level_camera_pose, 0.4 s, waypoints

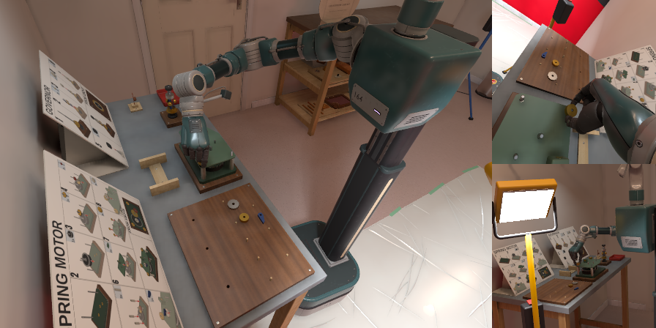R -94 574 600, -1 100 1, 24 1 -97, 13, tips 14 27 124, 15 64 125, 7 45 62, -10 42 56, -22 42 51. Base. Camera 671, 5 70 72, 100 -7 0
R477643400499600501524501403013t500500500i500500500m500500500r500500500l500500500 B500500500

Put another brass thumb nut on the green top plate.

R476644400500600501451500413000t502513496i502488496r500499501
